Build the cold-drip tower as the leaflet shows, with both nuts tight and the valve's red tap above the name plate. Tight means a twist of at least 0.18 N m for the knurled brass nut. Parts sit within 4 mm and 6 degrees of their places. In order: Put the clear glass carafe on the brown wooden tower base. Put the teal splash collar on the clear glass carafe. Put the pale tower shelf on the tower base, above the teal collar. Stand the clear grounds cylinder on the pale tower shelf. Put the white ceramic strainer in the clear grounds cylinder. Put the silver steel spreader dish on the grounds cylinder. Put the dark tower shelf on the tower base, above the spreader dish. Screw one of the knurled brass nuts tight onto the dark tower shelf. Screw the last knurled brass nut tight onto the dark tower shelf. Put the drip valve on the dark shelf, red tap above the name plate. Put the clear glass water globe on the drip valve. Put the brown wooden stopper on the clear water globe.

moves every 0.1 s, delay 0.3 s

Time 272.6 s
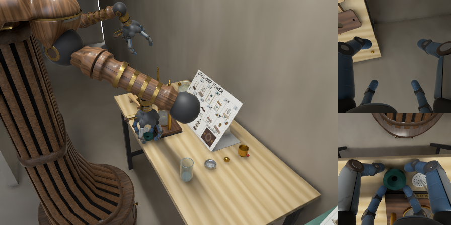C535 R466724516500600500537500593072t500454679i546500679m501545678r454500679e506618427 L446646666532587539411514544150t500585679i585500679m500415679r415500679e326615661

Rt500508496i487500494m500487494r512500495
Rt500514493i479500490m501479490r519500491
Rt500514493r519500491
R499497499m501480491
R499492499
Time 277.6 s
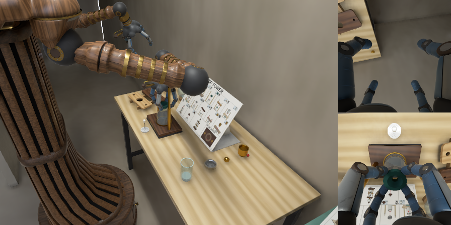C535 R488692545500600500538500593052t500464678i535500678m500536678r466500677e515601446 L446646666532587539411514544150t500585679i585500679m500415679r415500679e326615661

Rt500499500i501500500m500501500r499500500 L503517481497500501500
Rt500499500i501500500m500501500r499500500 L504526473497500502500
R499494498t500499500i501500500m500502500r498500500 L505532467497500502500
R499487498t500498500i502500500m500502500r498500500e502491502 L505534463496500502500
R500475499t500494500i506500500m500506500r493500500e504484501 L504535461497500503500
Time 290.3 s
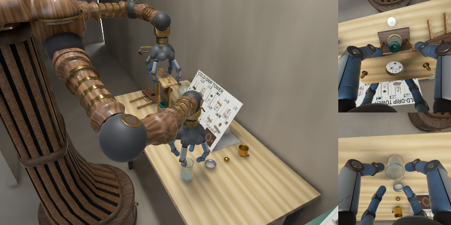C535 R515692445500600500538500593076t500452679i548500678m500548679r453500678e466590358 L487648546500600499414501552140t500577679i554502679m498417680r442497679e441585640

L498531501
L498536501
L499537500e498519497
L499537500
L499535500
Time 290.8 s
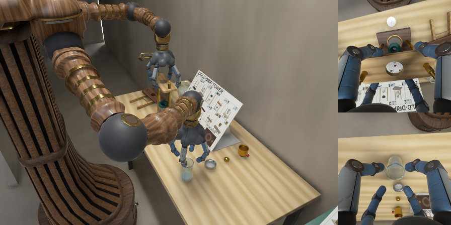C535 R515692445500600500538500593076t500452679i548500678m500548679r453500678e466590358 L487658546500600500414500552139t500577679i554502679m498417680r442497679e440590639

L498531501
L498526501
L499518501e500506498
L499511500e501503498
L499504500
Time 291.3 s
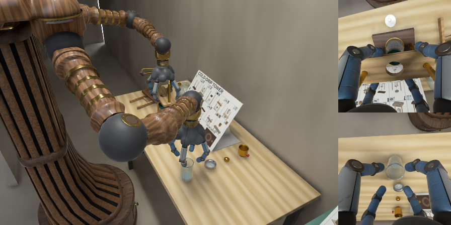C535 R515692445500600500538500593076t500452679i548500678m500548679r453500678e466590358 L487678546500600500414500552139t500577679i554502679m498417680r442497679e438601638

hold
hold
R499505501 Lt499497500i489496497m504504500r513507497
R498511501 Lt500499500i496498499m502501500r504503499
R498519501 Lt500501500i501500500m500499500r499500500
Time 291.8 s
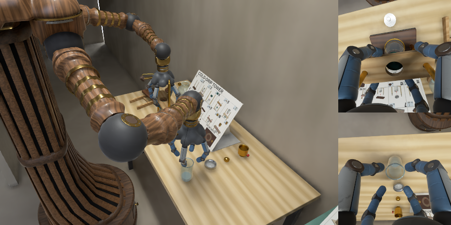C535 R515692445500600500538500593076t500452679i548500678m500548679r453500678e466590358 L487683546500600500414500552140t500577679i554502679m498417680r442497679e438603638

R498524501 L498499501t500501500i501499500m500498500r499500500
R499520501 L499494501t500502500i502499500m500497500r498501500
R498513501 L499487501t500503500i503499500m501497500r498501500
R499506500 L498474504t500506500i507499500m501494500r493502500
R499501500 L497465510501500499500t500513500i519498500m501488500r483502500
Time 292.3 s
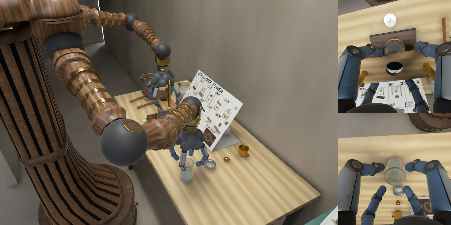C535 R515701445500600500538500593076t500452679i548500678m500548679r453500678e466595359 L487683546500600500414501552142t500578679i555503679m498416680r440496679e438603638

L495467523502499496500t500516500i527499500m501483500r473503500e490478516
L492474535503499493500t500515500i533499500m501481499r471502500e478479526
L490480546504498492500t500512500i527499499m501486499r477501499e469483530
L489484550505498492500e464485531
L490486551505498491500e460483531
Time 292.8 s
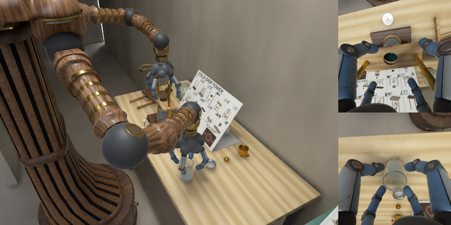C535 R515705445500600500538500593076t500452679i548500678m500548679r453500678e466598360 L486670551504600501414503551167t500591679i572501680m499404680r425498680e436595643

L490486550505498491500t500499500m500502500r498501500
L488486550505498491500t500496500m500503500
L487487551505498492500m500504500
L486488551505497493500m500504500e452485521
L486489551505497494500m500504500
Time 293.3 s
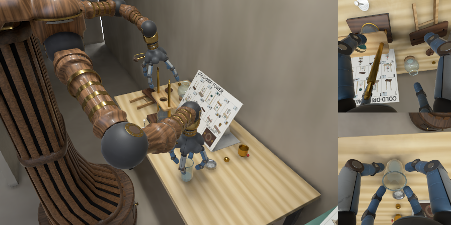C535 R515704445500600500538500593076t500452679i548500678m500548679r453500678e466598360 L482661578520597509414513549193t500603679i599500679m500390679r402499679e414586660

L485490551506498496500m500504500
L483491550507498498500m500504500
L482492549507497499500m500504500e461483508
L482492549507497499500e461483506
L480493549507497499500e458485505
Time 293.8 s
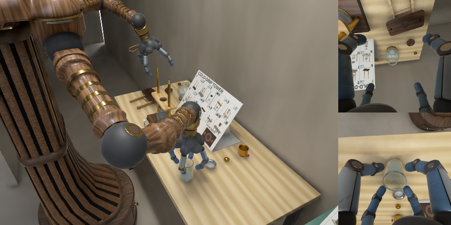C535 R515704445500600500538500593076t500452679i548500678m500548679r453500678e466598360 L476654606532593519414520547182t500599679i599500679m500397679r401500679e386579672

L479493549507497498500e458487502
L477493548506497498500e456486500
L475493547505498499500
R499500500 L472494546503499500500
L471494544502499500500
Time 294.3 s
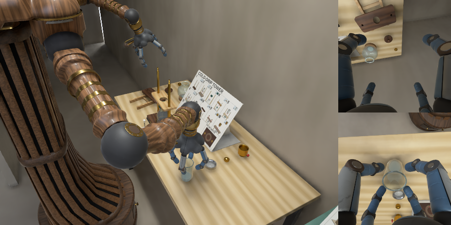C535 R515704445500600500538500593076t500452679i548500678m500548679r453500678e466598360 L466650634533589532412516545178t500599679i599500679m500401679r402500679e362571675

L472494539502499500500e457488491
L475495533
L482497523501499501500
L489498514
L495499506501500500500
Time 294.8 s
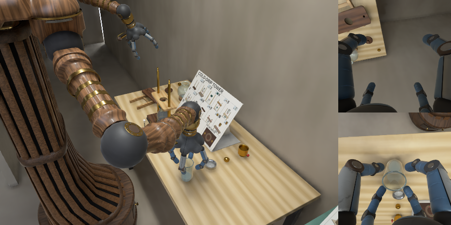C535 R515704445500600500538500593076t500452679i548500678m500548679r453500678e466598360 L452647659533587538411515544178t500599679i599500679m500401679r402500679e335565672

hold
hold
hold
hold
hold
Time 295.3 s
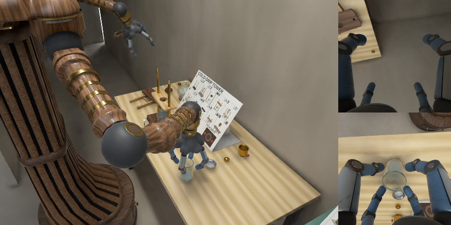C535 R515704445500600500538500593076t500452679i548500678m500548679r453500678e466598360 L447647666532586539411513544178t500599679i599500679m500401679r402500679e327563669

R499500499 L499499499
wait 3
Rt500505500i495500500m500494500r505500500
Rt500511500i490500500m500489500r510500500
Rt500512500i489500500m500488500r511500500
Rt500504500i493500500m500493500r506500500
Rt500503498i495500498m500494497r506500498
Rt500508496i489500495m500488494r511500495
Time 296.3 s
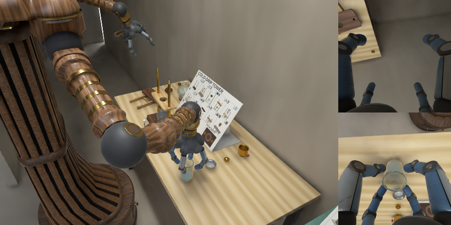C535 R515705445500600500538500593062t500459679i542500679m500542679r459500679e466598360 L447646666532586539411513544178t500599679i599500679m500401679r402500679e327563670

Rt500514494i481501491m500480491r519500491
Ri481501492r519500492
R499496499r518500492
R499490499
R500480501
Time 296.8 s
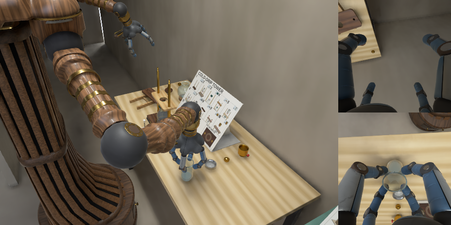C535 R515705445500600500538500593052t500464678i536499677m500535677r465500677e466598360 L447646666532586539411513544178t500599679i599500679m500401679r402500679e327563670

R500469503e505480498
R499460508
R500455517501500499500
R500457527502499497500 L499499500
R500462534503500495500
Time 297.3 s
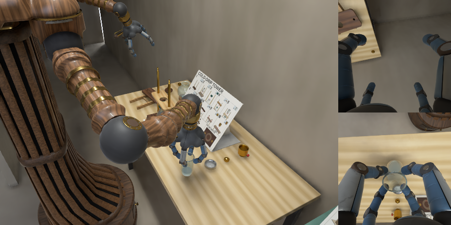C535 R515694446501600500538500593052t500464678i536499677m500535677r465500677e467593359 L447646666532586539411513544178t500599679i599500679m500401679r402500679e327563670

R500467540504500494500e521491515
R501469542503500493500e524493517
R501469543503500493500e526496521
R500470543504500494500e526496523
R500470542504500494500e526494524
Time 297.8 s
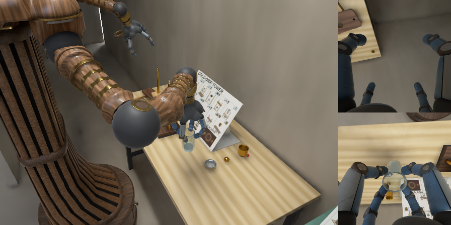C535 R516673464509600504537493592052t500464678i536499677m500535677r465500677e474585363 L447646666532586539411513544178t500599679i599500679m500401679r402500679e327563670

R500470542503500494500e528494528
R500470543503499494500e529493532
R499471543504499494500e527491533
R497471542504500494500
R495471542505500494500
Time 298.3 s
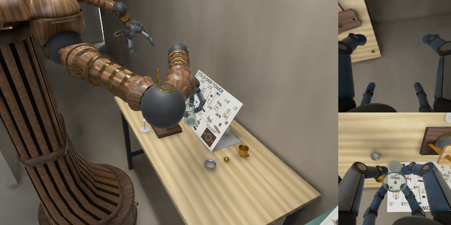C535 R517657488521597509536484592052t500464678i536499677m500535677r465500677e489581376 L447646666532586539411513544178t500599679i599500679m500401679r402500679e327563670

R491472543506499494500
R487473542507499495500e519495532
R483475541507499496500e518493533
R480478540508499496500e516498533
R478483537505499499500e516498537
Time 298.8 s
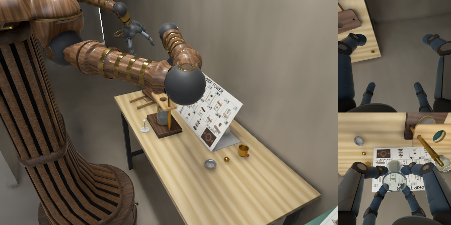C535 R515641512531593518533472590052t500464678i536499677m500535677r465500677e503577394 L447646666532586539411513544178t500599679i599500679m500401679r402500679e327563669

R478489530500499504500e516494540
R478495525495500509500
R477499523491500512500
R478501521489499514500
R479505517489500514500
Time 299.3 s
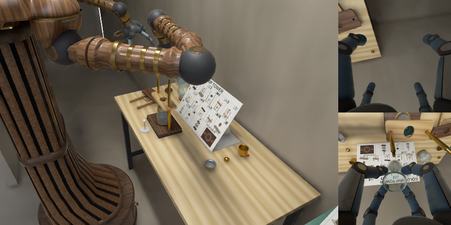C535 R504632533530593523533467589052t500464678i536499677m500535677r465500677e512573415 L446647666532586539411513544178t500599679i599500679m500401679r402500679e327563669

R481508514490500513500
R483511511492500512500
R486517509494500508500e502509524
R489525507e501513515
R492525504e500515508
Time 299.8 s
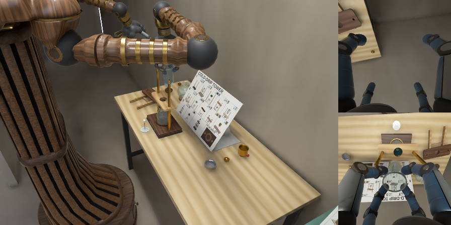C535 R492635543505600504538494593052t500464678i536499677m500535677r465500677e518573439 L447647666532586539411513544178t500599679i599500679m500401679r402500679e327563669

R496519500e499512504
R499511498e499507502
Re500504499
R499500499
hold
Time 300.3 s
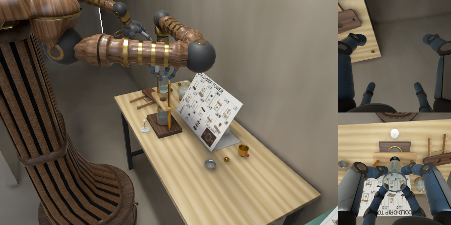C535 R488647546501600500538500593052t500464678i536499677m500535677r465500677e518579446 L447646666532586539411513544178t500599679i599500679m500401679r402500679e327562670

hold
R498504498501500499500 Lt500495499i494500500m500504499r505500500
R496510497502500497500 Lt500490499i488500500m500510499r511500500
R494518496502500493500 Lt500489500i488500500m500511500r512500500
R492523496503500491500e499505505 Lt500492500i488500500m500512500r512500500
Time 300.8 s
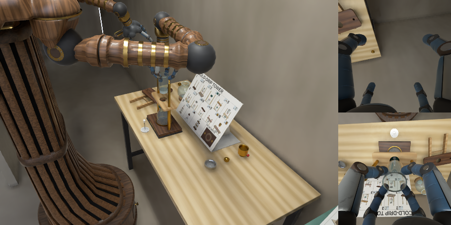C535 R488648546501600500538499593052t500464678i536499677m500535677r465500677e518580446 L446646666532586539411513544178t500599679i599500679m500401679r402500679e327563669

R494520498502500494500 Lt500494500i487500500m500513500r512500500
R497513498 Lt500496500i487500500m500512500r512500500
R498506498 Lt500495500i487500500m500512500r512500500
R498502497t500513495m500483493 Lt500493500i488500500m500512500r512500500
R500500498499500503500 Lt500491500i488500500m500512500r512500500
